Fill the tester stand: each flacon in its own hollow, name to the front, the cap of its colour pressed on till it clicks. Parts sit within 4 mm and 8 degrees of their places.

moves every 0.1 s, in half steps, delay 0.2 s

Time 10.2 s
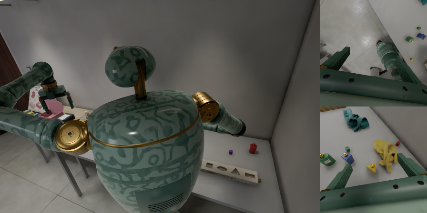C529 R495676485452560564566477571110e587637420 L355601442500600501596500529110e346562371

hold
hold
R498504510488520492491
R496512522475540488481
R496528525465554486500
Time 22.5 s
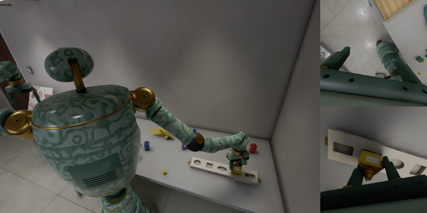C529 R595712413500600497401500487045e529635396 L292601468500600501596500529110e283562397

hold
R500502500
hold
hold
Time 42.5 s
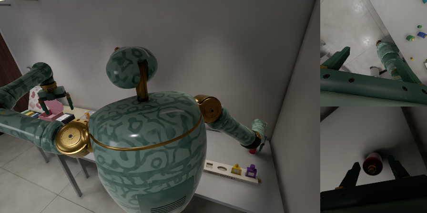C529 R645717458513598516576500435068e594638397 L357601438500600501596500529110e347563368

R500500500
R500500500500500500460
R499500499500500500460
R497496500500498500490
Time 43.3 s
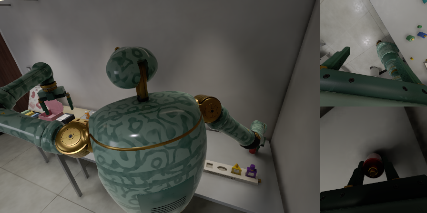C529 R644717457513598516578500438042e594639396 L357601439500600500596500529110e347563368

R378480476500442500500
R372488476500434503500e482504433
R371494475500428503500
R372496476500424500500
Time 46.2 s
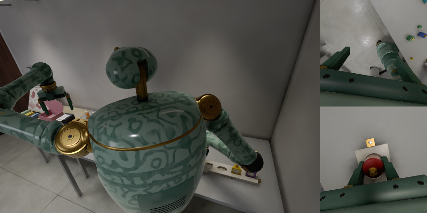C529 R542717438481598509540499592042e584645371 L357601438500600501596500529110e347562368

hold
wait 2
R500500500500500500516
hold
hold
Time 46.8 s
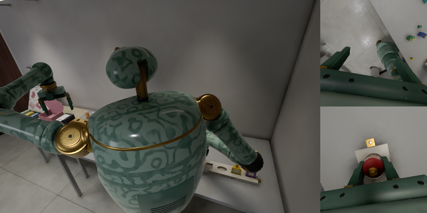C529 R542717438481598509540500592042e584645371 L357601438500600501596500529110e347563368

hold
R501486499500498500500
R499450499500496500500
R480432494500486500497
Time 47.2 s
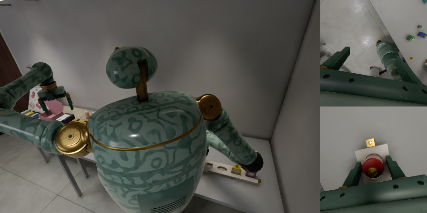C529 R542716438481598509540500592058e584645371 L357601438500600501596500529110e347562368

R436448483500464500500e507502529
R398476474499442499497e481528544
R382502469499430499500e462542556
R380520469500424500497e446548560
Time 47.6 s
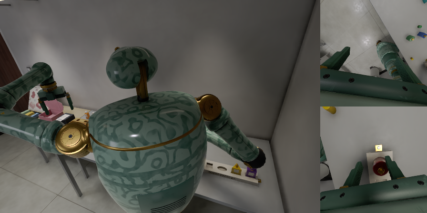C529 R530705435480598504515499599052e586645377 L357601438500600501596500529110e347562368

R380528469499422501500e431550558
R385528470499426501500e421546553
R394526473500436500500e422540545
R412524478500450500500e429530532
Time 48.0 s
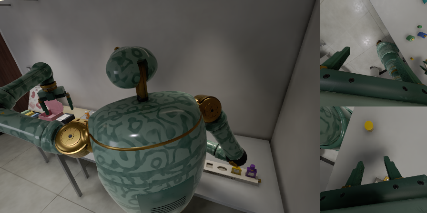C529 R507710429481598493465500594049e576653386 L357601438500600501596500529110e347562368

R433520483501466501500
R454516488501480501500
R479508495
hold
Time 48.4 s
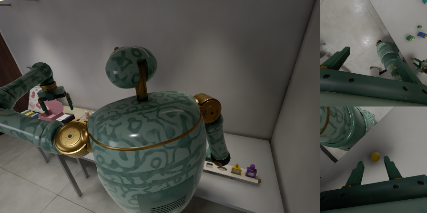C529 R489715425484598487436500577049e561660394 L357601438500600501596500529110e347562368

hold
hold
R501520501
R501538501497502500500
R501536501
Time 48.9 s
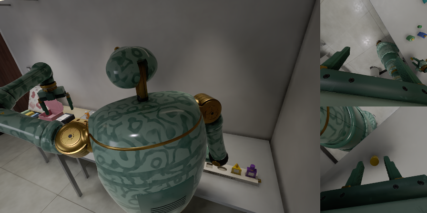C529 R488715424484598487435499576049e558661395 L357601438500600501596500529110e347562368

R501526501500500500460
R500514500501500501460
R500504500501500501472
hold
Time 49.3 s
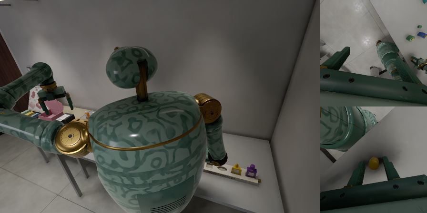C529 R488723425484598486435501576028e558661395 L357601438500600501596500529110e347562368

R501496499
R501470499
R504436502500502500500
R524412508499504499500e518494502
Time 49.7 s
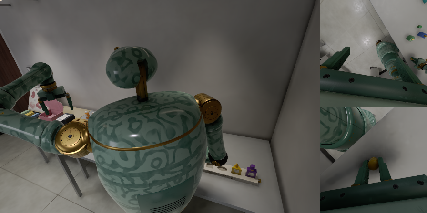C529 R488723425484598486435500576022e558661395 L357601438500600501596500529110e347562368

R547404519499506499500e535488509
R577420530499506499500e559476517
R600444541499508499500e579464518
R613468546499510499500e586454508
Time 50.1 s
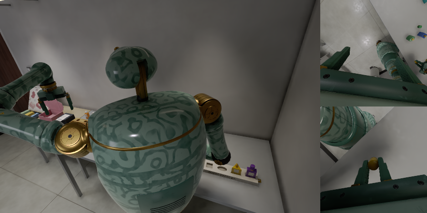C529 R493706427483598487438499578022e563659396 L357601438500600501596500529110e347562368

R616486546500510500500e584450496
R620494542500510500500e578446485
R623498534500510500500e572444475
R624498519500510500500e565444462
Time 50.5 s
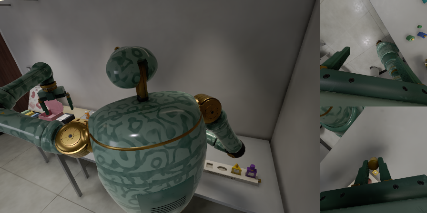C529 R516698436483598488443500582022e581650397 L357601438500600501596500529110e347562368

R624498505500512500500e556444449
R622498488501512499500e544448435
R620500471501510499500e530452423
R617502455501510499500e515458413
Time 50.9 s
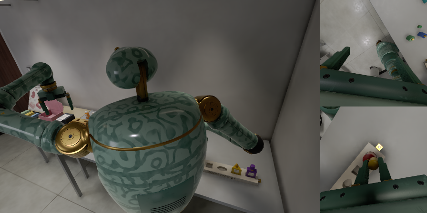C529 R543697441481598489450500587022e595637389 L357601438500600501596500529110e347563368

R611502444500510497500e501466409
R606502435499510499500e491470410
R603502432499508499500e484476417
R595502435499506499500e465500426
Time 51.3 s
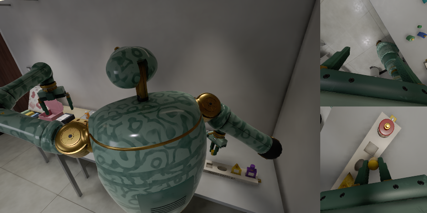C529 R569697432481598491457500590022e599628370 L357601438500600501596500529110e347562368

R583504443499506499500e447526440
R563508453e459522461
R544510465500502500500
R523508481
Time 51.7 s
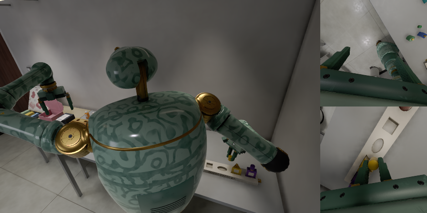C529 R590697419480598492462500593022e592627354 L357601438500600501596500529110e347562368

hold
hold
R499500499
hold
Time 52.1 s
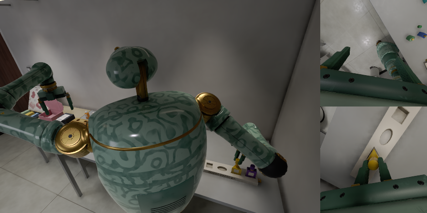C529 R596698414480598492463500593022e590628351 L357601438500600501596500529110e347562368

R500508497497500497500
R500514497
R500520500497500497500
R500522500
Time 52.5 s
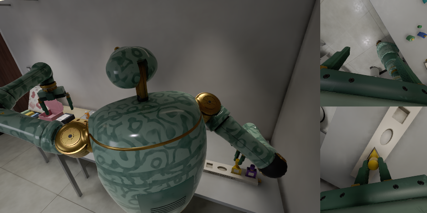C529 R596699414481598491463501593022e590628351 L357601438500600501596500529110e347562368

R500522500
R500522497
R500518500
R501512499
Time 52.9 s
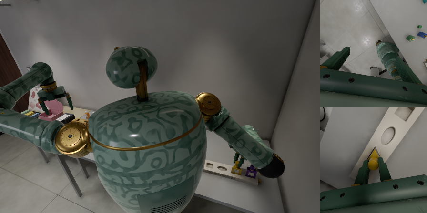C529 R596704414482598490463503593022e589631353 L357601438500600501596500529110e347562368

R500512497
hold
hold
R499506499
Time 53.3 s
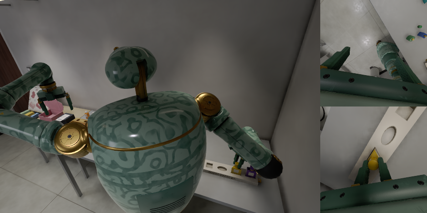C529 R596705414482598490463502593022e588632353 L356601438500600501596500529110e347562368

R499502499500500500515
hold
R500500500
hold
R497494500
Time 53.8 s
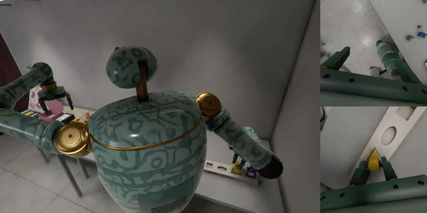C529 R596706414482598490463502593037e588632353 L357601438500600501596500529110e347562368

R490472501499498499500e505490493
R477452505500494497505
R439460513503484497500
R401480520502474496504
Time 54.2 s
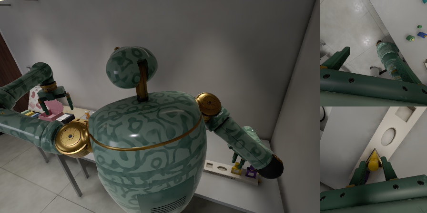C529 R595703414483598490462503593037e588631352 L357601438500600501596500529110e347562368

R389494524502470496500e498520521
R386498526504466496503e493532531
R384500525506462495500e495536542
R384502525506460495504e495540554
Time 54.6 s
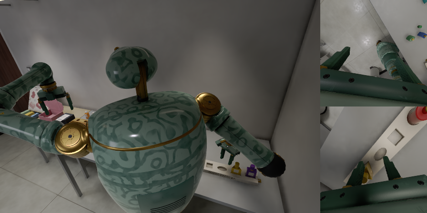C529 R577698418488599489447503585046e589631354 L357601438500600501596500529110e347562368

R386502526506460495500e487546563
R386502526507458496503e477552570
R386502526506458497500e462558571
R386502526506460497500e446560571
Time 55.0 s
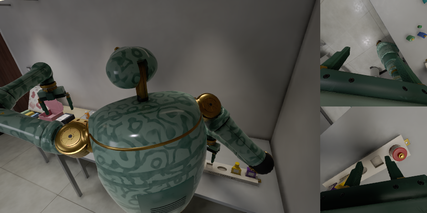C529 R552698424496600492425502566053e587640365 L357601438500600501596500529110e347562368

R384502528507462499500e432558565
R387502528507466499500e423554558
R397502524506472500500e423544549
R410504520504478502500e430534539
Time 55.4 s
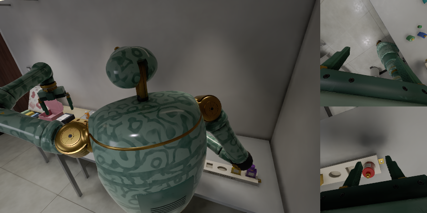C529 R527699430500600496409502540056e576653380 L357601438500600501596500529110e347562368

R430504515504484502500e445522529
R450504511503490500500
R473504503
hold
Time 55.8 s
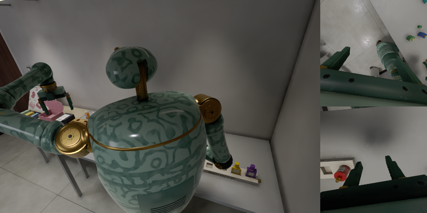C529 R507700435501600500403501524056e560660390 L357601438500600501596500529110e347563368

R500500500
hold
hold
hold
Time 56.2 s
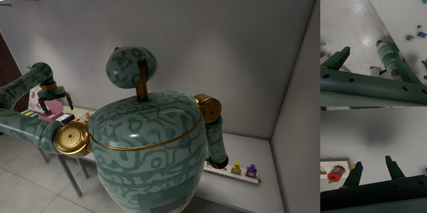C529 R503700435501600500402501522056e557661391 L357601438500600501596500529110e347562368

B501501500
B504505500
B509510500
B513515500
B517520500
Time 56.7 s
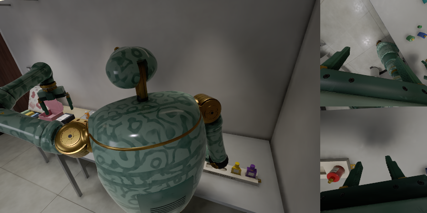C529 R503700436501600500402500522056e556661392 L356601439499600501596500529110e346562368

B521525500
B525529500
B528531500
B530534501
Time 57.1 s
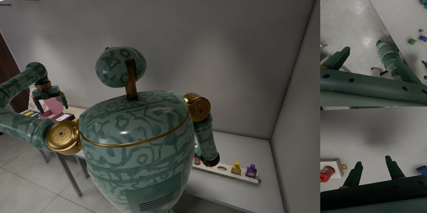C529 R492700440501600500402501522056e546661396 L346601443499600501596500529110e336562373

B531536501
B532536500
B532536500
B531536500
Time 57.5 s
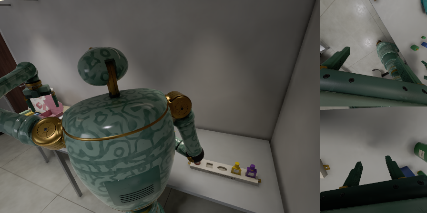C529 R474700448501600500402501522056e528661404 L327601451500600501596500529110e318562381

B529534500
B527532500
B525529500
B522525500
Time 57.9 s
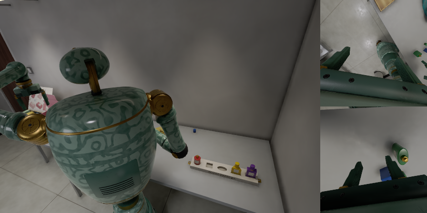C529 R455700457501600500402501522056e510661413 L308601460500600500596500529110e299562389

B518521501
B514516501
B509510500
B504505500
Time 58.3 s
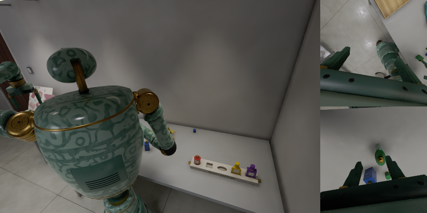C529 R441700463501600500402501522056e496661419 L295601466500600500596500529110e286562395

hold
hold
hold
hold
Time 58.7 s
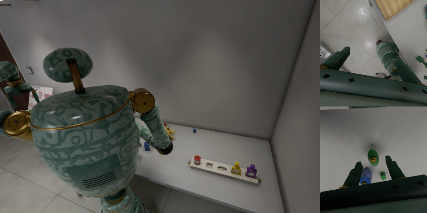C529 R438700464501600500402501522056e492661420 L291601467500600500596500530110e282562396

hold
hold
R503526503
R504552507
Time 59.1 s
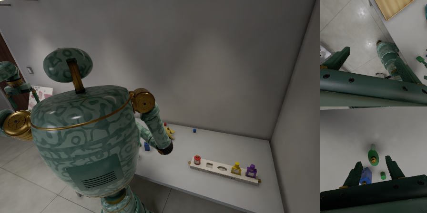C529 R438700464501600500402501522056e492661420 L291601467500600501596500530110e282562396

R504562507
R503560503500500503500
R503544500
R501526499501500501460
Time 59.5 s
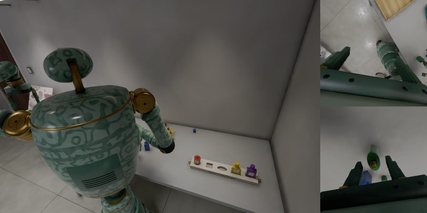C529 R438709465501600500402501521056e495660422 L292601467500600501596500530110e282562396

R500512500501500501460
R500504500500500500460
R500502500500500500490
R501498501500502500490
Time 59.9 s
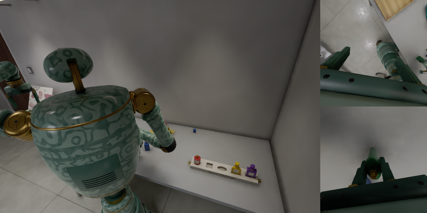C529 R439716465500600500402500521030e497660423 L292601467500600501596500530110e282562396

R503472500500506500490
R510442502500510500500e496502487
R535420506500516500500e505498482
R565414514500522500500e521492484
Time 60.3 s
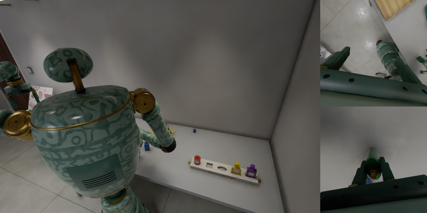C529 R439714465500600500403500523030e497660422 L292601467500600500596500530110e282563396

R594434522500528500500e544482486
R613462529499532499500e561472487
R622486532499534499500e566466483
R625498532500538500500e559466476
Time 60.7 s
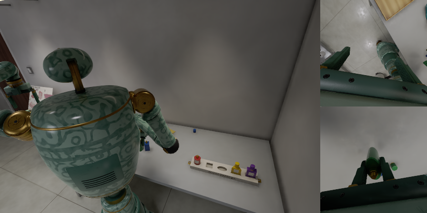C529 R452698468499600501408499539030e502658418 L291601467500600501596500530110e282563396

R626504531501540499500e549470474
R626506528501540499500e539472475
R625506521501542499500e529476473
R627506511501542499500e522478471
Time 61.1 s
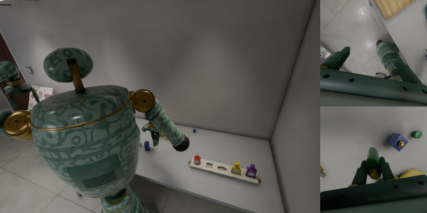C529 R479697475499600500422500563030e515651414 L292601467500600501596500530110e282563396

R627506500499544499500e517482468
R627506487499544499500e511484468
R623508471501544499500e507486461
R619508458501544499500e503486456
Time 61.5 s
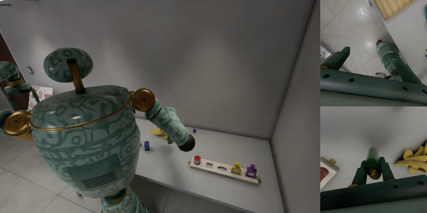C529 R507698478499600500446500584030e521646408 L292601467500600501596500530110e282562396

R614508444499544499500e499486455
R608510434499544499500e495488456
R600510422499542499500e492488453
R594508413499540499500e491488451
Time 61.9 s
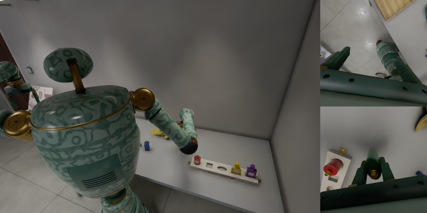C529 R533700469499600500477500597030e522642399 L292601467500600501596500530110e282562396

R589508408500538500500e488488454
R585510403500538500500
R583510402499536499500
R582510403499532499500
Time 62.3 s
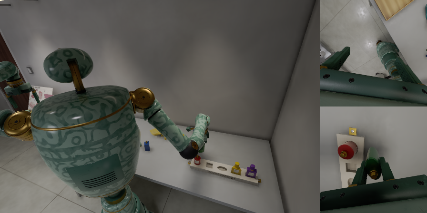C529 R554702451499600500508500600030e520640389 L292601467500600501596500530110e282563396

R575510410499526499500
R566510421499522499500e503494494
R551510440499516499500
R536510456499510499500
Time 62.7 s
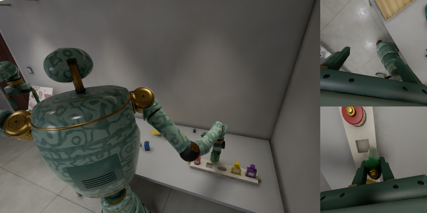C529 R572704431500600500531500595030e520636383 L292601467500600501596500530110e282563396

R518506475
hold
hold
hold
